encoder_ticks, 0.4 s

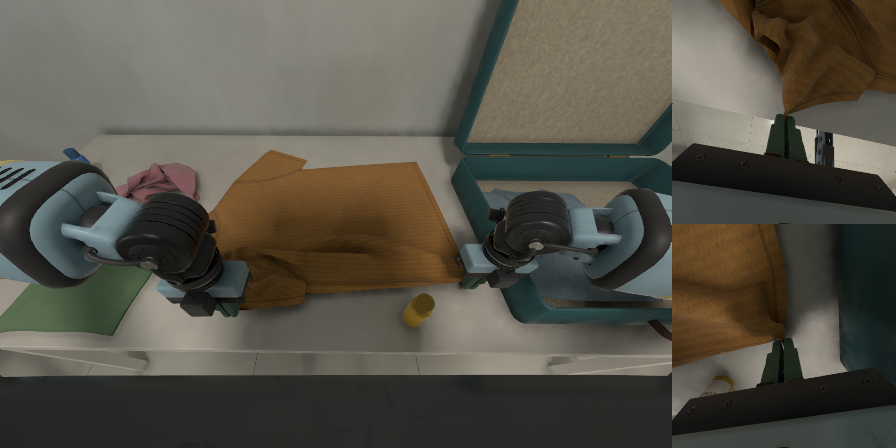R joints 109 65 -97 126 -102 81 -117, 395 -292 34, 0 -1 -100, -1 -100 1, 3. L joints 129 50 -112 137 -89 76 -94, 325 192 80, -10 0 -99, 0 -100 0, 2. Torso joints 398. Base. Head 0 52. Camera 193 0 496, 62 0 -78, 0 -100 0
3284,2793,944,3483,887,2967,712,3,3513,2614,777,3611,1038,2913,974,2,398,0,0,2048,2047,2635

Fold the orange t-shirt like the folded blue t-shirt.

3303,2801,944,3494,902,2977,712,5,3530,2598,778,3605,1129,2917,962,0,397,0,0,2048,2048,2635
